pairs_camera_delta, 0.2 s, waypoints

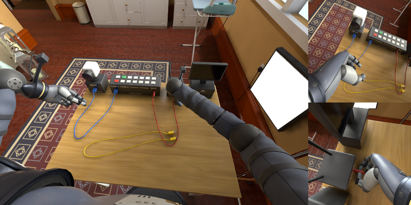R 115 -38 792, -34 0 94, 86 39 32, 0, tips 16 35 106, 19 55 108, 7 45 62, -10 43 56, -22 42 51. L -294 -1 563, 74 49 46, 38 25 -89, 13, tips 15 -27 124, 15 -67 125, 6 -44 74, -10 -40 66, -21 -39 59. Base. Head 12 53. Camera 1409, -2 -59 -80

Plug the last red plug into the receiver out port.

R: position x=-1 y=+3 z=+0 rotation rx=-0.1 ry=+0.3 rz=-0.1 thumb thumb_x=+3 thumb_y=+15 thumb_z=-8 index index_x=+3 index_y=-13 index_z=-8 middle middle_x=+0 middle_y=+0 middle_z=+0 ring ring_x=+0 ring_y=+0 ring_z=+0 little little_x=+1 little_y=-1 little_z=+0 | L: position x=-2 y=+1 z=+0 rotation rx=+0.0 ry=+0.2 rz=-0.2 grip=+1 thumb thumb_x=+0 thumb_y=+0 thumb_z=+0 index index_x=+0 index_y=+0 index_z=+0 middle middle_x=+0 middle_y=+0 middle_z=+0 ring ring_x=+0 ring_y=+0 ring_z=+0 little little_x=+0 little_y=+0 little_z=+0 | base forward=+0 left=+0 turn_left=+0.0
